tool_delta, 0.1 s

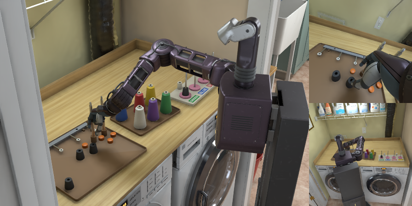R -241 946 1361, -30 93 -22, -59 0 81, 30, tips 12 10 104, 13 68 105, 6 37 62, -8 34 55, -18 33 50. Base. Camera 1054, 0 52 85, 100 0 0

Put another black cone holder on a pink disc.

R488499530498501504500t500500500i500501499m500500500r500500500l500500500 B500500500
